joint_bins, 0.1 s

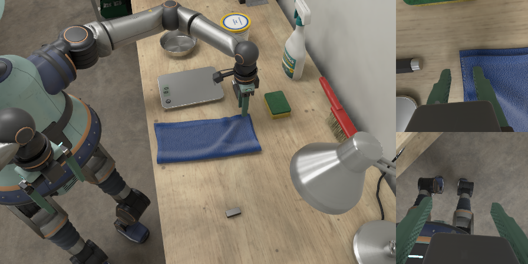R joints 112 32 -79 116 -63 102 -91, 315 -95 237, 0 0 -100, 0 -100 0, 80. L joints 78 70 -79 81 86 -89 56, 450 467 41, 0 0 -100, 70 -71 0, 30. Torso joints 369. Camera 786 -198 889, -38 48 -79, 83 56 -6

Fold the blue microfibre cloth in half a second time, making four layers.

128 128 128 128 128 128 128 255 128 128 128 129 128 128 128 94 128
